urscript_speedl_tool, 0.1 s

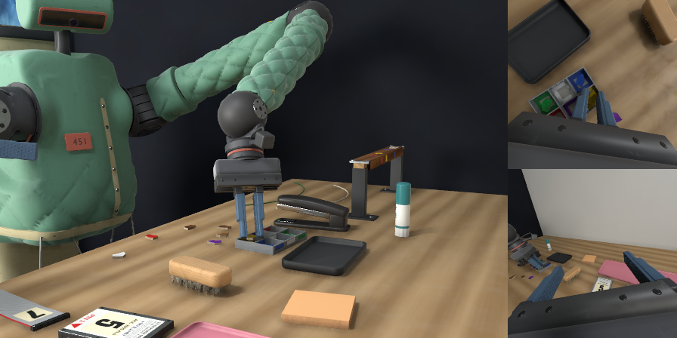R -274 58 571, 100 9 -2, 0 -17 -98, 110. L -6 229 859, 7 91 -41, -98 0 -18, 16. Camera 258, 0 14 99, 100 1 0

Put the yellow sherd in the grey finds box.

speedl(in_tool([0.000, 0.000, 0.000, 0.00, 0.00, 0.00]), a=5) # right
rq_move(0) # right
speedl(in_tool([-0.001, -0.005, 0.004, 0.03, -0.02, -0.08]), a=5) # left
rq_move(195) # left
